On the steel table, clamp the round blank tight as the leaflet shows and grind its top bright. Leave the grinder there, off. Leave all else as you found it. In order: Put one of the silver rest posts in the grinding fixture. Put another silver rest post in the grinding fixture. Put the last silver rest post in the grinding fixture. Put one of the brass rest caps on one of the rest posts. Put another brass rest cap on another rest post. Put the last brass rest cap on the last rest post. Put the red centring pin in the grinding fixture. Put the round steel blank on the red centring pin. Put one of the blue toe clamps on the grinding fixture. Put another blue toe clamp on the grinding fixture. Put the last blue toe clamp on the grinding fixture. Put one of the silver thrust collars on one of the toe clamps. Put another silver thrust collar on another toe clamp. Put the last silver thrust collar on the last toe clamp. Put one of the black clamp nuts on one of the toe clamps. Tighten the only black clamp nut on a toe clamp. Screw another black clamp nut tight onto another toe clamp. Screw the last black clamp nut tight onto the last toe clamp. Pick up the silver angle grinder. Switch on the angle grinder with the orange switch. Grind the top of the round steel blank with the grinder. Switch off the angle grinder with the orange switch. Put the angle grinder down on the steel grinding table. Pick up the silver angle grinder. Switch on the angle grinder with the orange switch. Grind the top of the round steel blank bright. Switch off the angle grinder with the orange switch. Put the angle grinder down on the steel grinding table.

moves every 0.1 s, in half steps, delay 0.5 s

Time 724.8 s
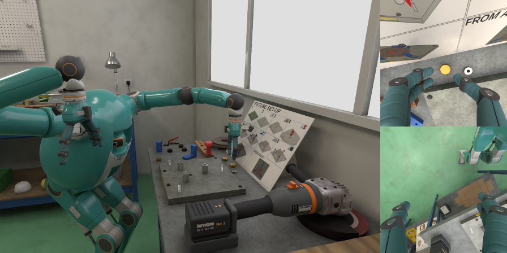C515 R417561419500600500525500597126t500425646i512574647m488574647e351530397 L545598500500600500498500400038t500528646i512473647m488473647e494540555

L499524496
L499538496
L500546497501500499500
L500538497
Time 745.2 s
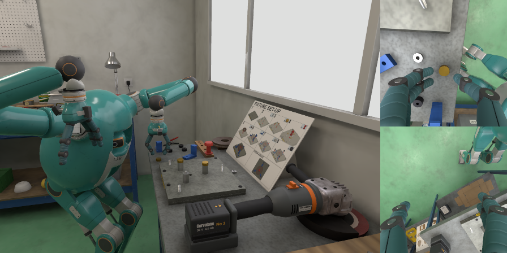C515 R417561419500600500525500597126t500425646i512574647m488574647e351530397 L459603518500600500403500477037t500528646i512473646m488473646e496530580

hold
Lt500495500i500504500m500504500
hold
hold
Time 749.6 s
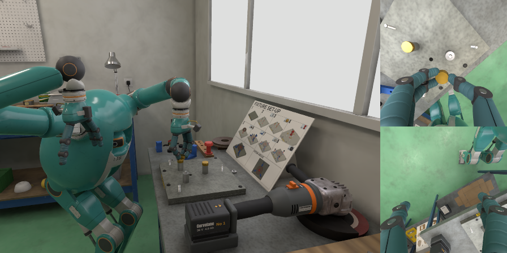C515 R417561419500600500525500597126t500425646i512574647m488574647e351529397 L490583459500600500442500418015t500516645i512484646m488483646e479527534

hold
hold
hold
L500504500
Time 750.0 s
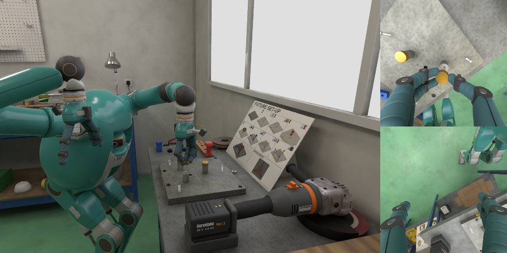C515 R417561419500600500525500597126t500425646i512574647m488574647e351529397 L493584453500600500448500415015t500516645i512484646m488483646e473531525

L500508497500500497500
L499514496500500494500
L499518496500500494500
L500518497
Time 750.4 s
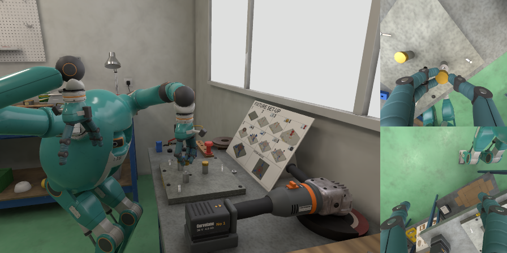C515 R417561419500600500525500597126t500425646i512574647m488574647e351529397 L494585453501600500448501415015t500516645i512484646m488483646e472532524

L499518499501500499500
L499518499
L500518500
L500516500
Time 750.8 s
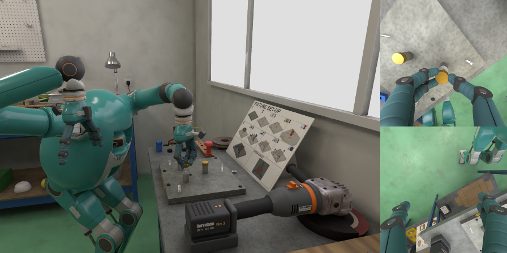C515 R417561419500600500525500597126t500425646i512574647m488574647e351529397 L494588452504600500448502415015t500516645i512484646m488483646e473532524

L500514500
L500508500
hold
hold
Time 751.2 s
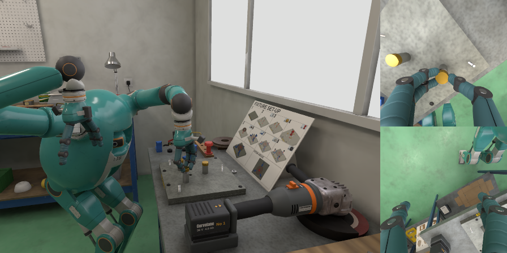C515 R417561419500600500525500597126t500425646i512574647m488574647e351529397 L493591452504600501448503415015t500516645i512484646m488483646e473534524

L500502500t500488496i500510497m500510497
Lt500499500i500501500m500501500
Lt500501500i500499500m500499500
Lt500502500i500497500m500497500
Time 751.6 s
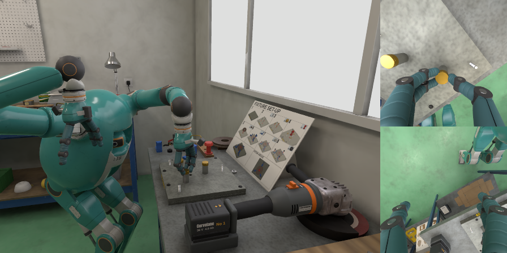C515 R417561419500600500525500597126t500425646i512574647m488574647e351529397 L493593452504600501448503415015t500516644i512484646m488483646e473535524

Lt500503500i500496500m500496500
Lt500507500i500494500m500493500
Lt500508500i500494500m500494500
Lt500506500i500496500m500497500
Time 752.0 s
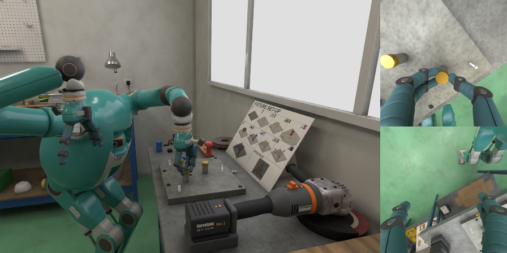C515 R417561419500600500525500597126t500425646i512574647m488574647e351529397 L493593452504600501448503415018t500517645i512483646m488482646e473535524

hold
hold
L500494500
L500486500
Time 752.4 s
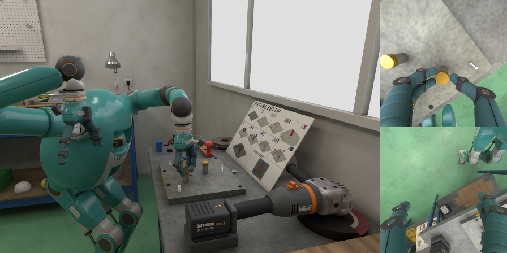C515 R417561419500600500525500597126t500425646i512574647m488574647e351529397 L493594452504600501448503415030t500524645i512477646m488476646e473535524

L504472510500502500500
L509454524500504500500
L519444546500510500500t500509500i500491500m500491500
L528448573499516501500
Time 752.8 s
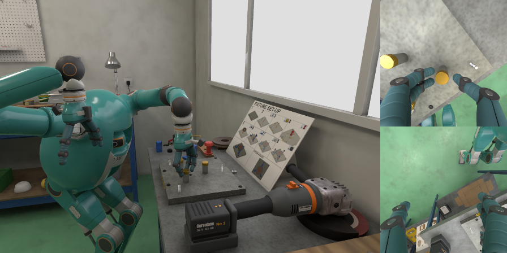C515 R417561419500600500525500597126t500425646i512574647m488574647e351529397 L493593452504600501448503415035t500527645i512475646m488475646e473535524

L536462593500518503500i500492500e555460599
L538480604500520503500
L538492610500522503500
L541498613501524504500
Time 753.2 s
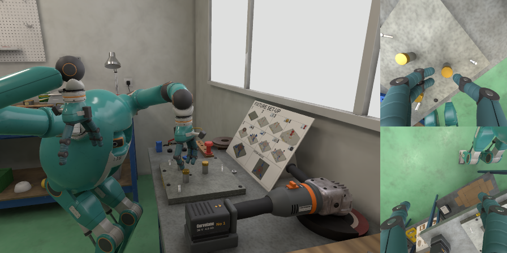C515 R417561419500600500525500597126t500425646i512574647m488574647e351529397 L495584458505600501444503417038t500528645i512473647m488473646e477529530

L544498613503524503500
L542500611503522503500
L541502610500522503500
L540504609500522503500e507504595
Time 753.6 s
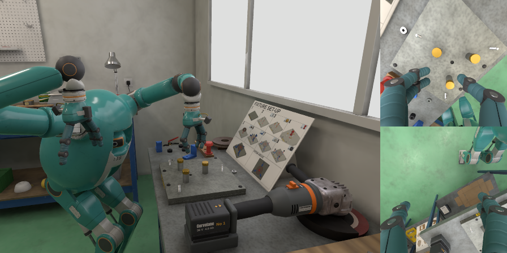C515 R417561419500600500525500597126t500425646i512574647m488574647e350529397 L502579477504600499434502425052t500535645i512466647m488466646e486523547

L536508599501520501500e499502586
L532514586501516501500
L524514566501512501500
L516510543501508501500
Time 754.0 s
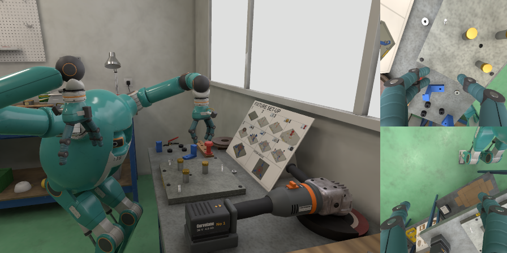C515 R417561419500600500525500597126t500425646i512574647m488574647e350529397 L511579501502600499422501438052t500535645i512466647m488466646e494523571

L508506523501506501500
L504504510
L501504501
hold
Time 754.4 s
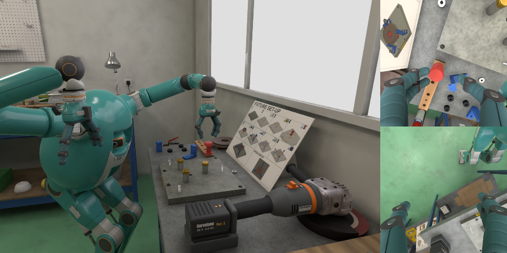C515 R417561419500600500525500597126t500425646i512574647m488574647e351530397 L518581522500600499414500449052t500535645i512466647m488466646e494525591

hold
hold
L499512499
L497524500
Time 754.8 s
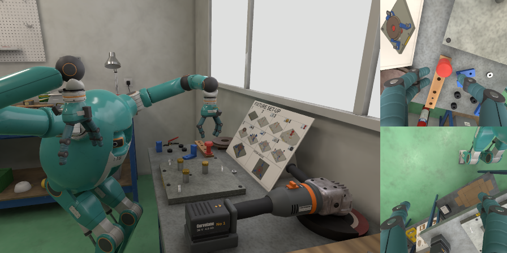C515 R417561419500600500525500597126t500425646i512574647m488574647e351530397 L520582527500600500412500452052t500535645i512466647m488466646e494527596

L496540501
L499546501501498499500
L500538500
L499522499
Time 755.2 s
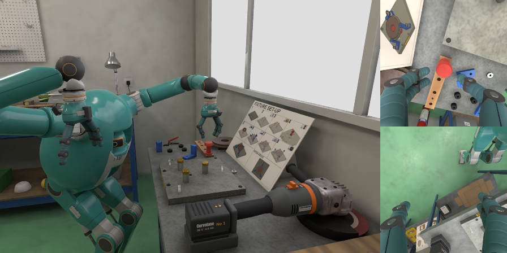C515 R417561419500600500525500597126t500425646i512574647m488574647e351530397 L520583526500600500412500452052t500535645i512466647m488466646e494527596

L500510500
hold
hold
Lt500496500i500504500m500504500
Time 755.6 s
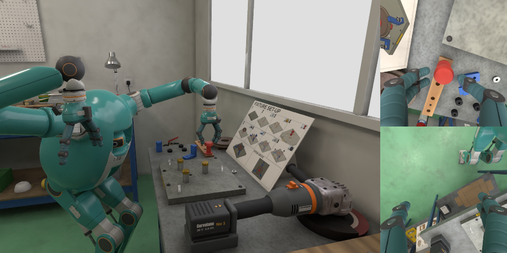C515 R417561419500600500525500597126t500425646i512574647m488574647e351530397 L519591527500600501412500452052t500535645i512466647m488466646e495530596

Lt500495500i500505500m500505500
Li500505500
Lt500495500i500505500m500505500
Lt500495500i500505500m500505500
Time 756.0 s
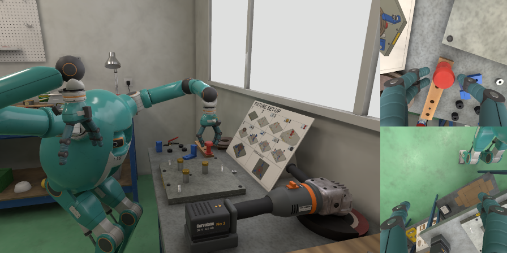C515 R417561419500600500525500597126t500425646i512574647m488574647e351530397 L519593526500600501412500452052t500535645i512466647m488466646e495531596

Lt500495500i500505500m500505500
Lt500501500i500505500m500505500
Li500505500m500499500
Lt500495499i500503499m500503499
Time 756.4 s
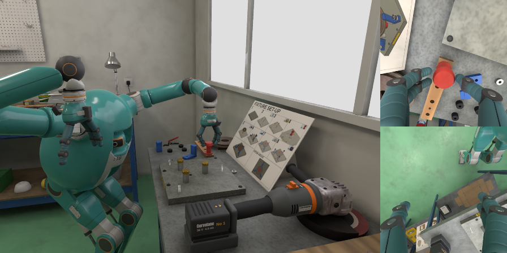C515 R417561419500600500525500597126t500425646i512574647m488574647e351530397 L519593526500600501412500452042t500530645i512471647m488471646e495531596

Lt500484496i500510497m500510497
Lt500479493i500513495m500514496
Lt500481494i500514496
L500500500t500481494i500515496m500514496
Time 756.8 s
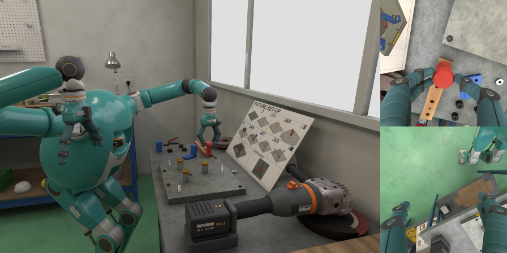C515 R417561419500600500525500597126t500425646i512574647m488574647e351530397 L519593526500600501412500452038t500529646i512475647m488474647e495531596

Lm500515496
Lt500480493i500516495
Lm500516496
Lt500479493
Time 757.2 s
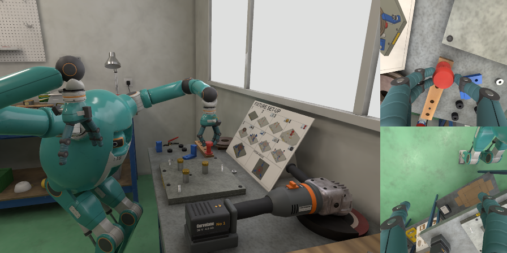C515 R417561419500600500525500597126t500425646i512574647m488574647e351530397 L519593526500600501412500452034t500527645i512476646m488475646e495531596

Lm500516495
Lt500478492i500517494
Lm500517495
Lt500477492i500518494
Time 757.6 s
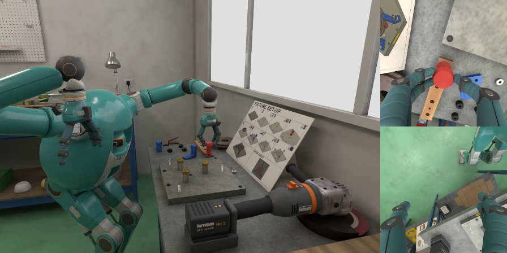C515 R417561419500600500525500597126t500425646i512574647m488574647e351530397 L519593526500600501412500452034t500527645i512476646m488475646e495531596

Lm500518494
L500492500t500476491
L499480499i500519494
L496456490500502500500t500474490i500520493m500520493
